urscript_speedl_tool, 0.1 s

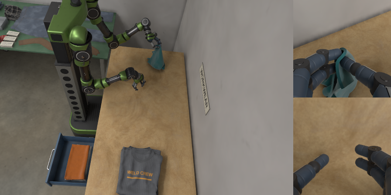R 90 1498 1140, 11 99 0, -85 9 -52, 40, tips 0 -29 145, 12 28 147, -12 28 146. L 249 1343 1500, 74 63 -26, -46 18 -87, 0, tips 0 5 142, 12 -9 145, -12 -7 144. Base. Camera 2432, 8 82 57, 99 -10 0

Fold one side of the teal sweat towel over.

speedl(in_tool([0.002, 0.002, 0.000, 0.00, 0.00, 0.00]), a=5) # right
rq_move(174) # right
set_thumb([0.000, 0.000, 0.000]) # right
set_index([0.000, 0.000, 0.000]) # right
set_middle([0.000, 0.000, 0.000]) # right
speedl(in_tool([0.127, 0.027, -0.034, 0.17, 0.19, 0.19]), a=5) # left
rq_move(255) # left
set_thumb([0.000, 0.000, 0.000]) # left
set_index([0.000, 0.000, 0.000]) # left
set_middle([0.000, 0.000, 0.000]) # left
set_base([0.000, 0.000, 0.00])
